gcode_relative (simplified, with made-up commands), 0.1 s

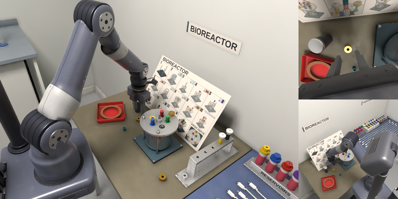R 452 218 76, -1 -1 -100, 37 -93 0, 40. Base. Camera 132 -557 772, 35 72 -60, 91 -42 2

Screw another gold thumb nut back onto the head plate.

G91 G1 X-0.5 Y0.6 Z-6.3 A0.1 B-0.2 C9.8 S39.8
